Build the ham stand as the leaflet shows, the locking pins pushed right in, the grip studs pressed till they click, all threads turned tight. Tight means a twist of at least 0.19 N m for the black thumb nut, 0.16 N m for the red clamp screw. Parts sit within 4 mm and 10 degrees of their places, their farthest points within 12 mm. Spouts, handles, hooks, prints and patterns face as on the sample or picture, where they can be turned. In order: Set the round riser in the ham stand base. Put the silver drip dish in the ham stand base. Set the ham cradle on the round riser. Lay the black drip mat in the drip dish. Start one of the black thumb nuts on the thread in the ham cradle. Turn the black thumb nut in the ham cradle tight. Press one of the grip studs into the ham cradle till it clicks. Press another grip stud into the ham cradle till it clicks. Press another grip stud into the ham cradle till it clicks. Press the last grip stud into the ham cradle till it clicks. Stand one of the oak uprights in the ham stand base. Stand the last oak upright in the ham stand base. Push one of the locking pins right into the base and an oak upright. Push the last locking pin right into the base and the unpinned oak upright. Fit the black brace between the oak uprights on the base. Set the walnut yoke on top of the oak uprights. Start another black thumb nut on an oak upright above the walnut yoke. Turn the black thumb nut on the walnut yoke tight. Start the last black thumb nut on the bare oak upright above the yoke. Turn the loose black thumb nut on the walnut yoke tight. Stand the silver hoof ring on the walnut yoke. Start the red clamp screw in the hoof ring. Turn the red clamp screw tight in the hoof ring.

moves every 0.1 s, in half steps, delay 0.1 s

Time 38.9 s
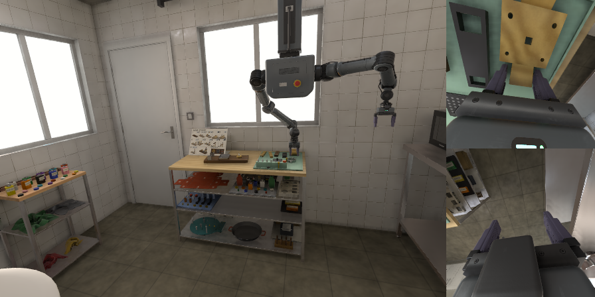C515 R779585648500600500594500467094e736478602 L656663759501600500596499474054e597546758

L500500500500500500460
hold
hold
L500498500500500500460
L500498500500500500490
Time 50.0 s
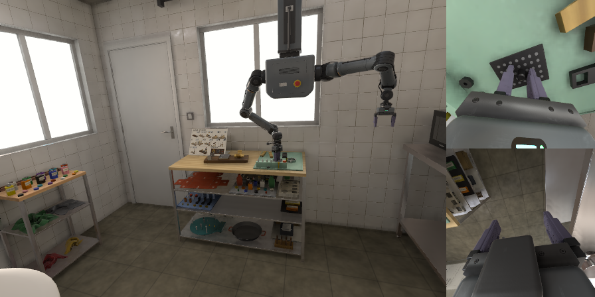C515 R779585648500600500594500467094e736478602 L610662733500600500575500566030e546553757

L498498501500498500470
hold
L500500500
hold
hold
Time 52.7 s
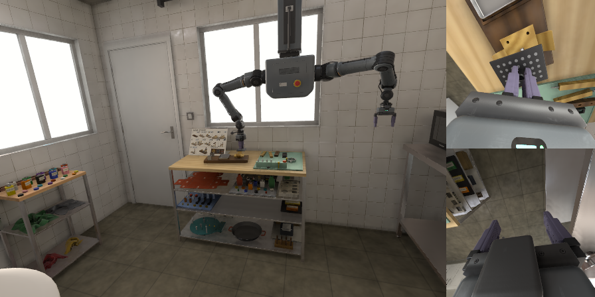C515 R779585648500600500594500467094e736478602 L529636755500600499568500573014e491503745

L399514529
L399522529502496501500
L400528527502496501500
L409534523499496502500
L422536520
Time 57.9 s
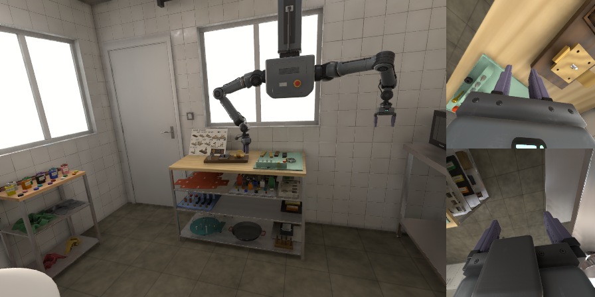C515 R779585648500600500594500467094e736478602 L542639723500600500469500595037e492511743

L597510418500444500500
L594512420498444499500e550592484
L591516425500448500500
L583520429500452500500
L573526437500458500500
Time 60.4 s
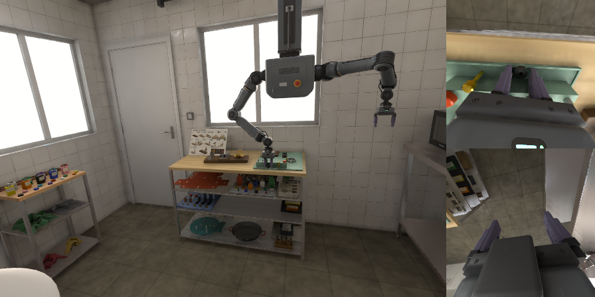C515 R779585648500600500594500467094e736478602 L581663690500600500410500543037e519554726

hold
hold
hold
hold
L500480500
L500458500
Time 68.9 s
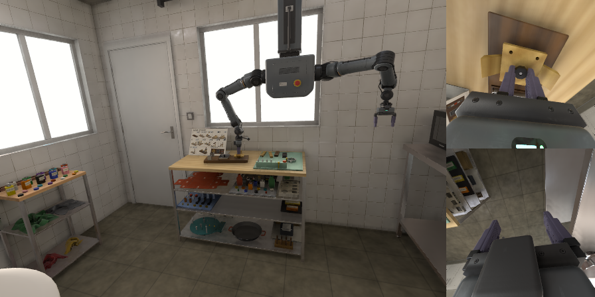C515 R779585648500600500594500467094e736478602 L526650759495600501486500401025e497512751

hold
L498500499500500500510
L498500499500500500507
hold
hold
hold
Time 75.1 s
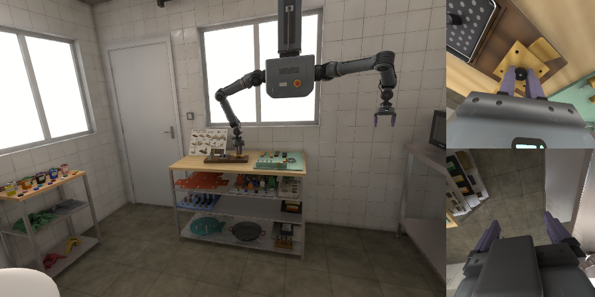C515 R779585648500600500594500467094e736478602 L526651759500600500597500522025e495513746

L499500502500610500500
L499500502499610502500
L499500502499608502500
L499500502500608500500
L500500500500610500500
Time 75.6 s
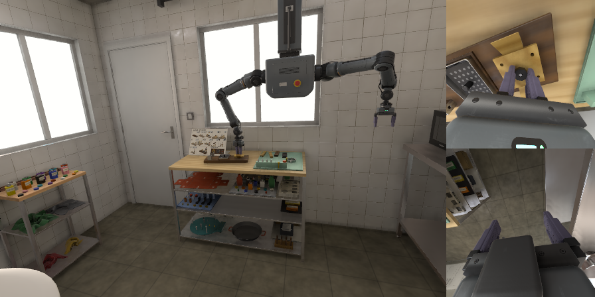C515 R779585648500600500594500467094e736478602 L526651759500600500569500428025e496512749

L500500500500600500500
L500500500500580500500
L500500500500554500500
L500500500500526500500
hold
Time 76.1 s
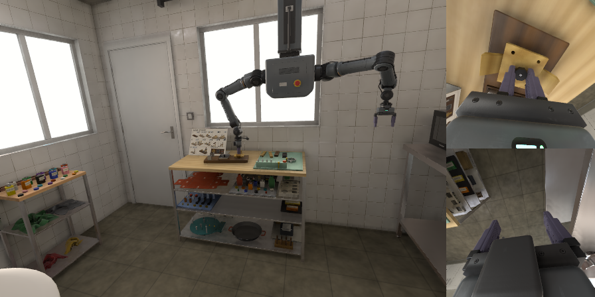C515 R779585648500600500594500467094e736478602 L526651759500600500495500400025e496512750

hold
L500500500500498500510
L500500500500498500507
hold
hold
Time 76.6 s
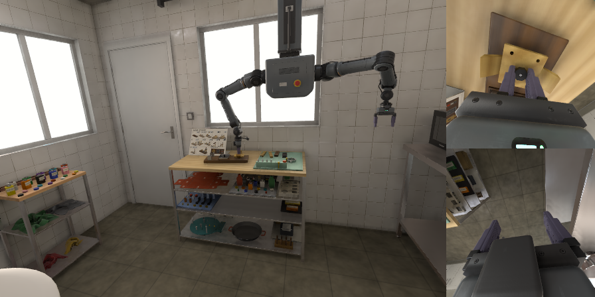C515 R779585648500600500594500467094e736478602 L526651759500600500493500400025e496512750

L500500500500496500500
L500500500500472500500
L500500500500444500500
L500500500500418500500e500500500
L500500500500400500500
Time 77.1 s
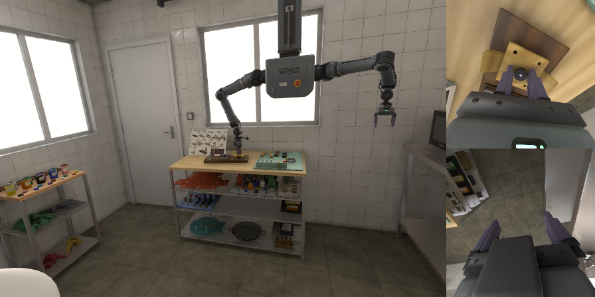C515 R779585648500600500594500467094e736478602 L526651759500600500514500401032e496512750

L500500500500392500500
L498500499500390500500
L500500500500390500500
L502500501500390500500
L500500500500390500500
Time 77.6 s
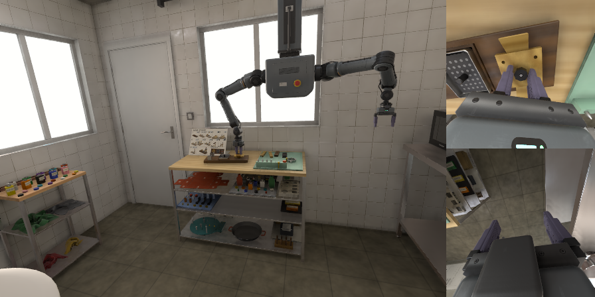C515 R779585648500600500594500467094e736478602 L526651759500600500591500458032e495512748

L500500500502390501500
L500500500502390501500
L502500501500390500500
L500500500500390500500e500500500
L500500500500390500500
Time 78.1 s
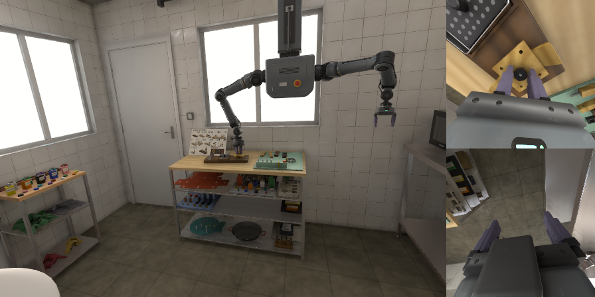C515 R779585648500600500594500467094e736478602 L526651759500600500582500557032e494513746

L502500501500390500500
L500500500500390500500
L500500500500390500500
L498500499500390500500
L500500500500390500500
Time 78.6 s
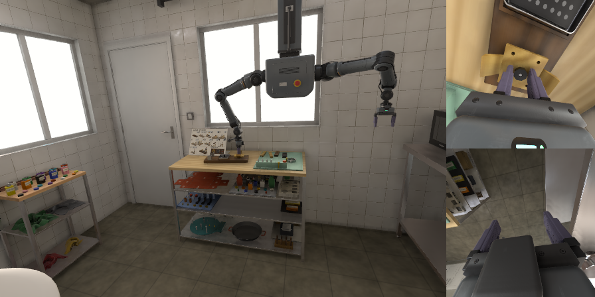C515 R779585648500600500594500467094e736478602 L526651759500600500492500600032e494514744

L500500500500390500500
L500500500500390500500
L500500500500390500500
L500500500500390500500e500500500
L500500500502390501500
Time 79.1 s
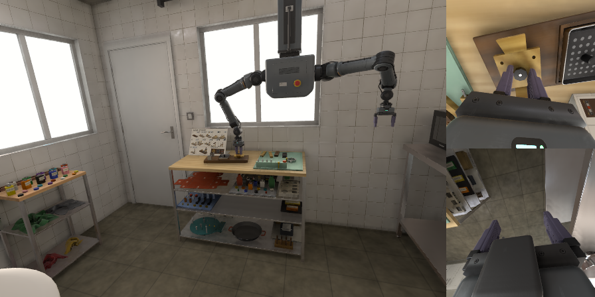C515 R779585648500600500594500467094e736478602 L526651759500600500410500543032e493515742

L499500502502390501500
L501500498500392500500
L501500498500408500500
L500500500500430500486
L500500500500460500500
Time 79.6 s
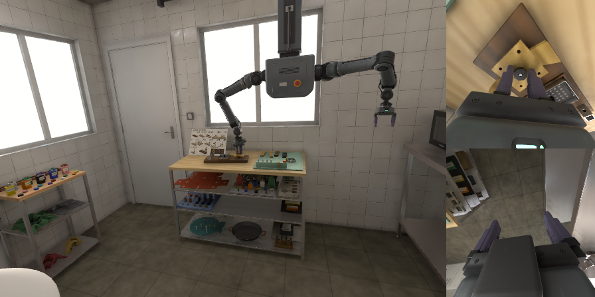C515 R779585648500600500594500467094e736478602 L526651759499600500414500449032e493515741

hold
hold
hold
hold
L500500500500504500500
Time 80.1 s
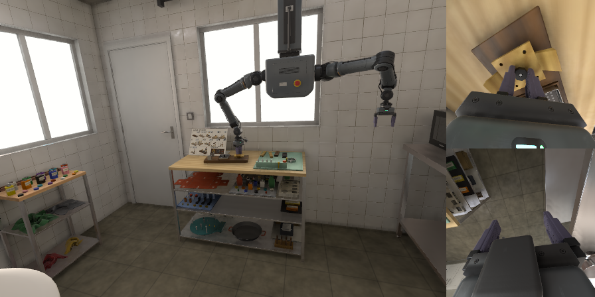C515 R779585648500600500594500467094e736478602 L526651759499600500424500435025e493516740

L500500500500528500490
L500500500500556500500
L500500500500582500500
L500500500500600500500
L500500500498606499500
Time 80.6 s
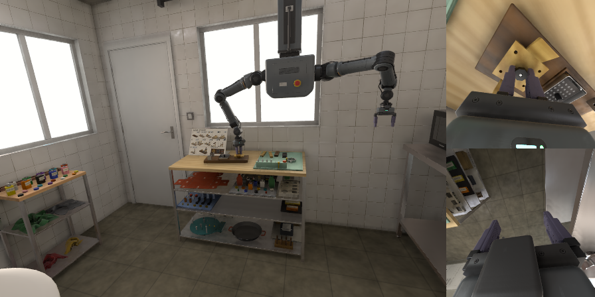C515 R779585648500600500594500467094e736478602 L526651759499600501403500478025e493515741

L500500500498608499500
L500500500500610500500e505494514
L500500500500610500500
L500500500498610501500
L500500500498610501500
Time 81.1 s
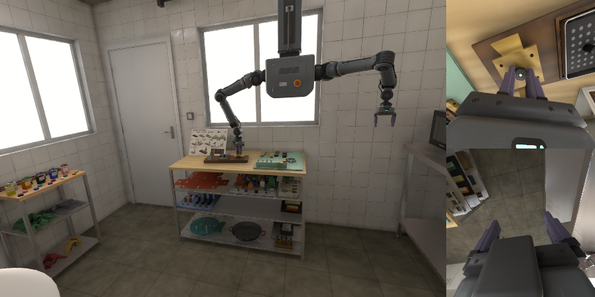C515 R779585648500600500594500467094e736478602 L527651759500600501431499572025e494514743

L498500499500610500500
L498500499500610500500
L498500499499608502500
L500500500500608500500
L500500500498610499500
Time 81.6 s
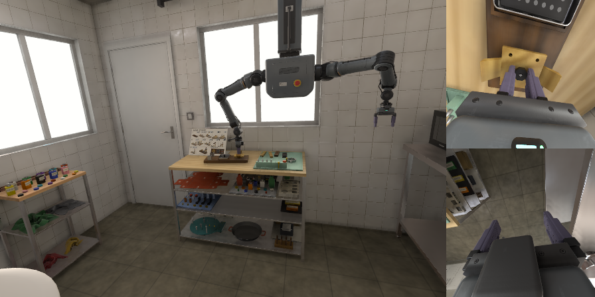C515 R779585648500600500594500467094e736478602 L527651759500600501526499596025e494514745

L499500502499610502500
L499500502499610502500
L499500502499610502500e505496514
L499500502499608502500
L499500502499608502500
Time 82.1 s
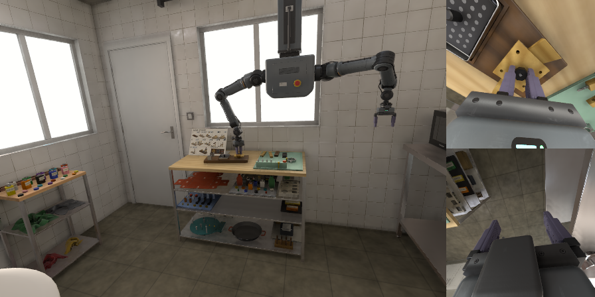C515 R779585648500600500594500467094e736478602 L527651759500600501596500526025e495513747

L499500502499610502500
L499500502499610502500
L499500502499610502500
L499500502499610502500
L499500502499610502500
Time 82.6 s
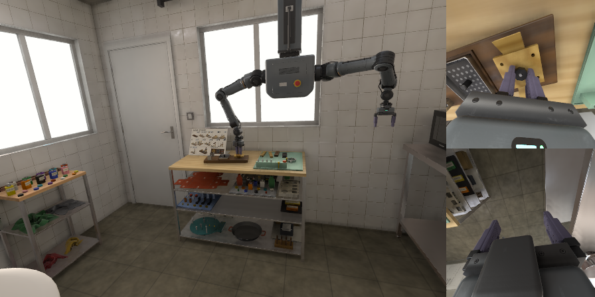C515 R779585648500600500594500467094e736478602 L526651759500600500572500430025e495512748

L499500502500606500500
L500500500500590500500e507496512
L500500500499570502500
L500500500500540500500
L500500500500514500500
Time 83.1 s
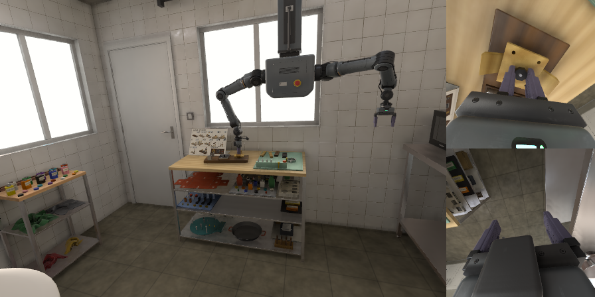C515 R779585648500600500594500467094e736478602 L526651759500600500498500400025e497512751

hold
hold
L500500500500498500510
L500500500500498500507
hold
hold
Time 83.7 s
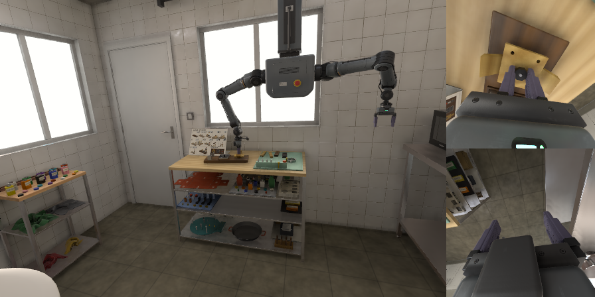C515 R779585648500600500594500467094e736478602 L526651759500600500496500400025e497512751

hold
hold
L500500500500486500500
L500500500500460500500
L500500500500430500500
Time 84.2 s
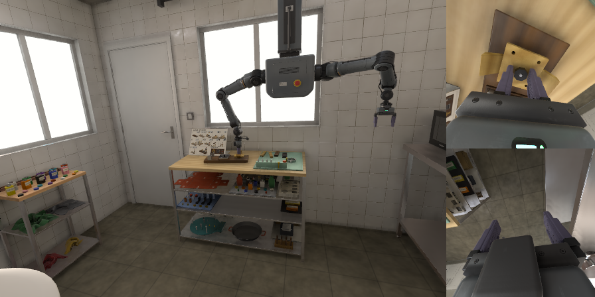C515 R779585648500600500594500467094e736478602 L526651759500600500505500400032e497512751

L500500500500406500500
L500500500500396500500
L500500500502392501500
L500500500502390501500
L500500500500390500500
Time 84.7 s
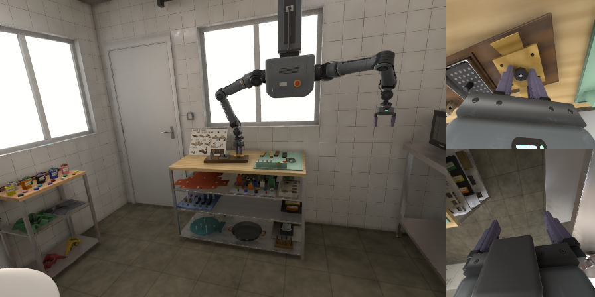C515 R779585648500600500594500467094e736478602 L526651759500600501582501443032e496512749

L499500502500390500500
L500500500500390500500
L501500498500390500500e499500498
L500500500500390500500
L501500502502390501500
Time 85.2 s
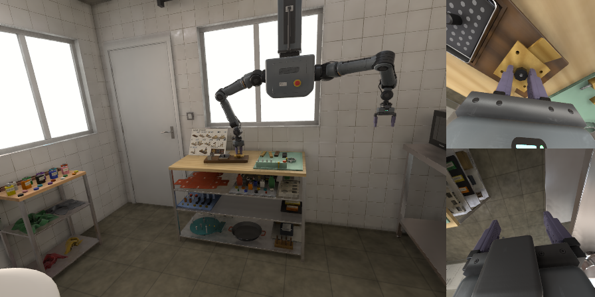C515 R779585648500600500594500467094e736478602 L526651759500600500591500542032e495513747

L500500500500390500500
L501500498500390500500
L500500500500390500500
L500500500500390500500
L500500500502390501500
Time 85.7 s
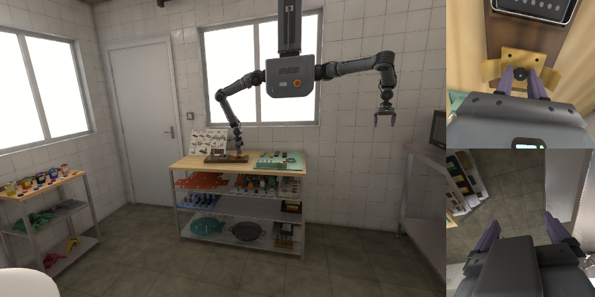C515 R779585648500600500594500467094e736478602 L526651759500600500510500600032e494514745

L500500500502390501500e499500498
L500500500500390500500
L501500502500390500500
L501500498500390500500
L501500498500390500500
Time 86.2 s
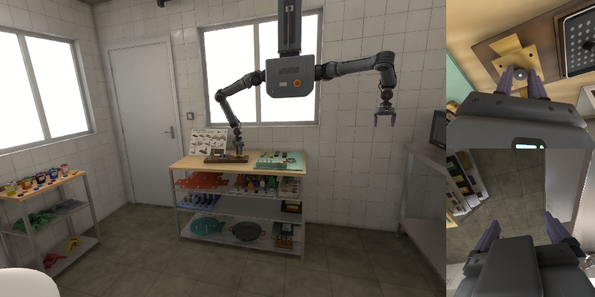C515 R779585648500600500594500467094e736478602 L526651759499600500419499559032e494515743

L500500500500390500500
L500500500500390500500
L500500500502390501500
L498500499502400501500e499500498
L500500500500418500500
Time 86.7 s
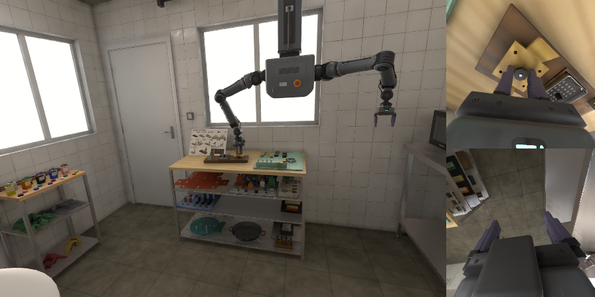C515 R779585648500600500594500467094e736478602 L526651759499600500408499461032e493516741

L499500502500444500486
L501500498500476500500
hold
L499500502
L499500502500500500500
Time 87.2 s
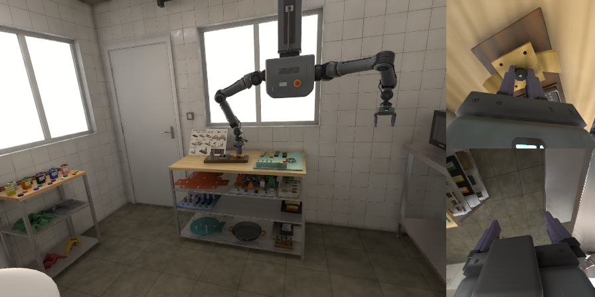C515 R779585648500600500594500467094e736478602 L527651759499600500426500432025e493516740

hold
L499500502500514500500
L499500502500542500490
L499500502500570500500
L499500502500594500500
L499500502500606500500
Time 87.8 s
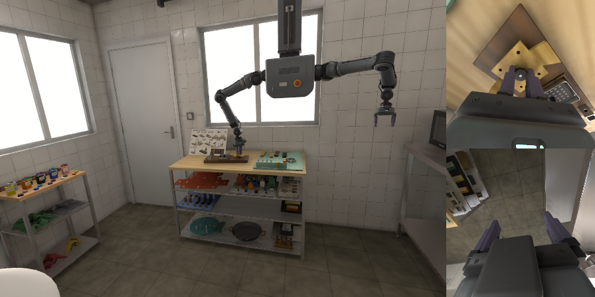C515 R779585648500600500594500467094e736478602 L526651759499600500406500465025e493516741

L499500502500610500500
L499500502498610499500
L499500502498610499500
L499500502500610500500e505496514
L499500502500610500500
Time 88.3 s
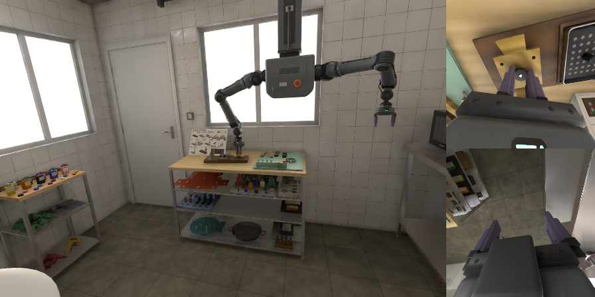C515 R779585648500600500594500467094e736478602 L526651759500600500422500563025e493515742

L499500502500610500500
L500500500500610500500
L500500500499610502500
L500500500499610502500
L500500500498612499500
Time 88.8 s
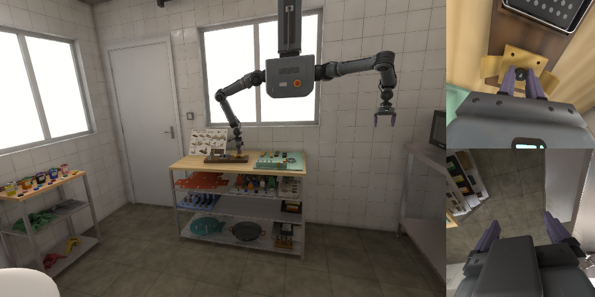C515 R779585648500600500594500467094e736478602 L526651759500600501515499599025e494514745

L500500500498610501500
L500500500499610502500
L500500500500610500500
L500500500499612502500e507496514
L500500500499610502500
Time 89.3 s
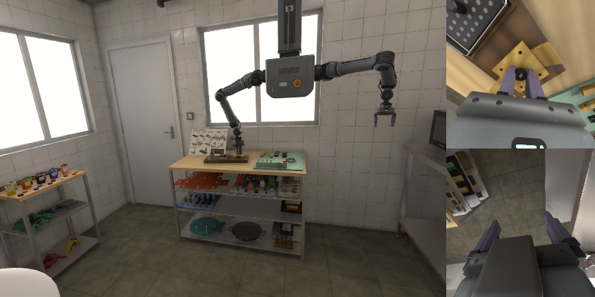C515 R779585648500600500594500467094e736478602 L526651759500600501593500536025e495513746

L500500500498610501500
L500500500499610502500
L500500500499610502500
L498500499499610502500
L498500499500610500500
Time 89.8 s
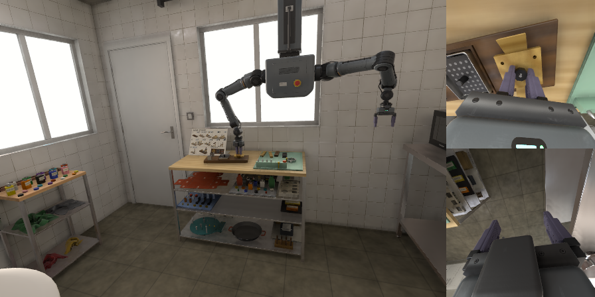C515 R779585648500600500594500467094e736478602 L527651759500600500578500438025e496513749

L498500499500610500500
L498500499499600502500
L498500499499584502500
L498500499500556500500
L498500501500524500500
